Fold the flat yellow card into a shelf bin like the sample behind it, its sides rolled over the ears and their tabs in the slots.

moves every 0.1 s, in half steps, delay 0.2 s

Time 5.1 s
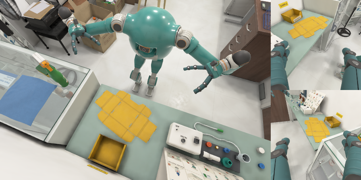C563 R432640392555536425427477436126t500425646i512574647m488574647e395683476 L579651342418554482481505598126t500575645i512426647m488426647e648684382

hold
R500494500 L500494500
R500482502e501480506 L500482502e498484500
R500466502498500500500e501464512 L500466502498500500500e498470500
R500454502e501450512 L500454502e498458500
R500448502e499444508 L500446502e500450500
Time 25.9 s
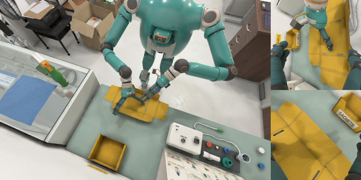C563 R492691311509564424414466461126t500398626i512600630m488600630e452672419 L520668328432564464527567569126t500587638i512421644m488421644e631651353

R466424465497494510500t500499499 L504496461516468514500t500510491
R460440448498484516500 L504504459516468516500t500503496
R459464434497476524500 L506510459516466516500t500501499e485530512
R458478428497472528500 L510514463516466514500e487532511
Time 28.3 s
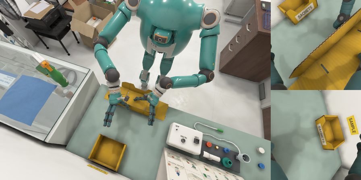C563 R478674297511564424451436440126t500400627i512600630m488600630e446653409 L512693308442561446456533584126t500601626i512399630m488399630e614673362

R517524543
R511524531t500496496 Lt500501500
R506520517
R505518510t500491492
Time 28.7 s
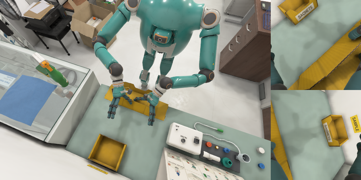C563 R482676306511564424451437440126t500403629i512600630m488600630e443657415 L512693308442561446456533584126t500602625i512399630m488399630e614673362

Rt500488490
Rt500486488
Rt500484487
R500510500t500483485 Lt500500499
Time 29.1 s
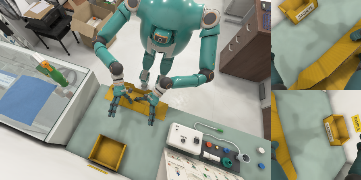C563 R482677308511564424451437440126t500406631i512600630m488600630e442657417 L512693308442561445456533583126t500602626i512399630m488399630e614673362

R486488483t500482484
R470464463t500483484
R458464444t500486486
R449484439t500489488
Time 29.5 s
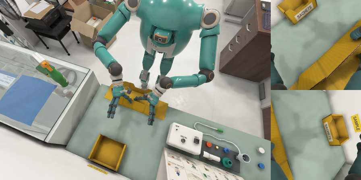C563 R481675306511565424451438439126t500398625i512600630m488600630e442657416 L511693308442561446456533584126t500602625i512399630m488399630e614673362

R432512465500508500500
R413526497500518498500t500493493e480502522
R402538522500524496500t500499499e466510542
R405540536499526494500t500501500
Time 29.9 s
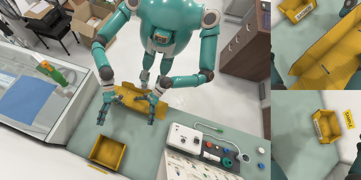C563 R471672297510564424449438440126t500397625i512600630m488600630e444651411 L511693308442561446457533584126t500602625i512399630m488399630e614673362

R433538549500520496500
R464530558500512498500
R498510561t500499499
R524490558
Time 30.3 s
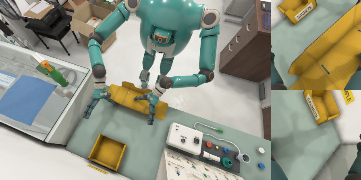C563 R451680306498564423438439451126t500399626i512600630m488600630e436655422 L511693308442561446457533584126t500602625i512399630m488399630e614673362

R547480543
R563482526502500498500
R573488502 Lt500500501
R570498481t500498499e530506457
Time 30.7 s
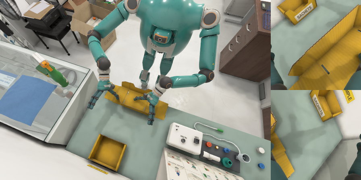C563 R458678318497564423437439452126t500399626i512600630m488600630e432657430 L511693308442561446457533584126t500602625i512399630m488399630e614673362

R558508462e537504450
R541512453e537506452 Lt500498501
R523510467t500500499e525504469
R505502493
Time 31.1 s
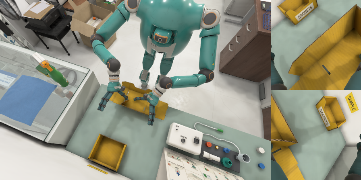C563 R472678313498564423437440451126t500397625i512600630m488600630e438659423 L511693308442561445456533583126t500604625i512399630m488399630e614673362

R495476533 Lt500498501
R493456565t500499499
R488440574
R483442572
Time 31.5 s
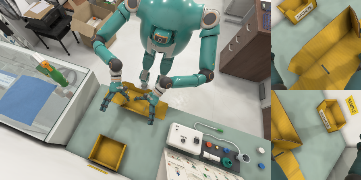C563 R474677313498564423437440451126t500399626i512600630m488600630e439659421 L511693308442561446457533584126t500602625i512399630m488399630e614673362

R482464582
R482490598e456486579
R481506607e455486591 Le493516513
R483512602e462486595
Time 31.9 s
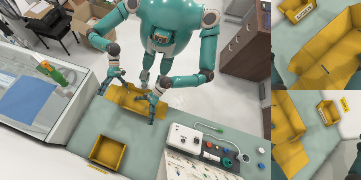C563 R471665333498564423437440451126t500399626i512600630m488600630e431655431 L511693309442561446457533584126t500602625i512399630m488399630e614673362

R488544574e480506580
R490570535e496524559 Lt500500501
R486578497
R483564470
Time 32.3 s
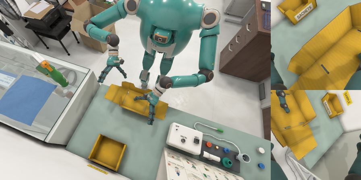C563 R468671352498564423437439451126t500398626i512600630m488600630e424653450 L511693309442561446457533584126t500602625i512399630m488399630e614673363

R482528448
R487496433
R503480429 Lt500498502
R523482433 Lt500497502
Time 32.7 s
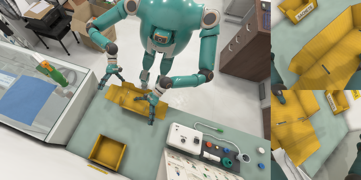C563 R465682346498564423437440451126t500398626i512600630m488600630e426659452 L511693308442561446456533584126t500603625i512399630m488399630e614673363

R547486445
R562494461
R565504483e531516454
R556510498
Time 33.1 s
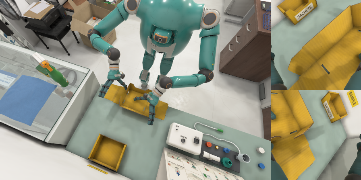C563 R471677332498564424437440451126t500398626i512600630m488600630e431660437 L511693308442561446456533584126t500602625i512399630m488399630e614673363

R532508503 Lt500497502
R510504501
hold
hold
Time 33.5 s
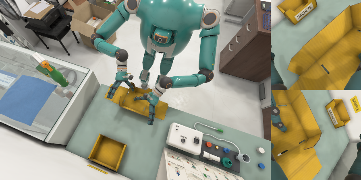C563 R481678331498564423437440451126t500399626i512600630m488600630e436663430 L511693308442561446456533584126t500602625i512399630m488399630e614673363

hold
hold
R498504496 Lt500498502
R496506496t500498499
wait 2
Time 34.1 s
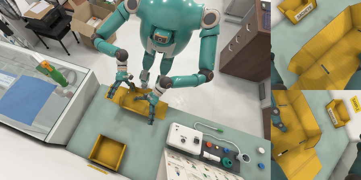C563 R481678331498564423437440451126t500398626i512600630m488600630e436664430 L511693309442561446457533584126t500602625i512399630m488399630e614673363

hold
R480478480t500509508i500490506m500490506
R462456464t500513510i500487508m500487508
R464440480500496502500t500512509i500487508m500487508
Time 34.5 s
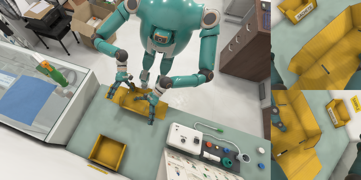C563 R481679331498564423437440451126t500397625i512600630m488600630e436664430 L511693308442561446456533584126t500602625i512399630m488399630e614673363

R473442511499488506500t500514510i500489507m500489507
R480464540497478510500t500511508i500488508m500488508
R484492556497470514500t500511507i500489507m500489507
R487508564498466516500t500511506i500489506m500489506
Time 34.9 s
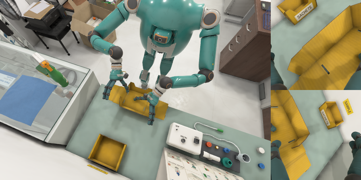C563 R474667328499564423440438449126t500411637i512586639m488586639e432656429 L511693308442561446456533584126t500602625i512399630m488399630e614673363

R485510566498464516500t500510504i500489503m500489503
R483512566498464516500t500508502i500489501m500489501e461454587 Lt500497502
R483516566499466514500t500506500i500487500m500487500
R480534562499472512500t500504500i500488500m500488500
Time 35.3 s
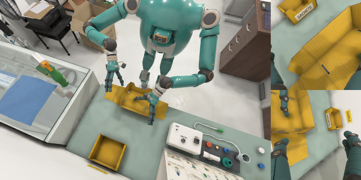C563 R472667342510563423461431438126t500425645i512573646m488573646e424650445 L511693308442561446456533584126t500602625i512399630m488399630e614673363

R478556557499478510500t500508500i500488500m500488500 Lt500497502
R475580549t500510500i500488500m500488500
R476594539t500510500i500488500m500488500
R479594514t500509500i500488500m500488500
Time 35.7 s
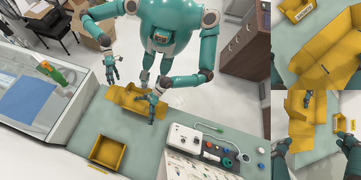C563 R468674356520564426482428433107t500433646i512557647m488557647e419642463 L511693309442561446457533584126t500602625i512399630m488399630e614673363

R483580490t500508500i500495500m500495500 Lt500498502
R485550467t500509500i500495500m500495500
R484520459t500509500
R487484469i500499500m500499500
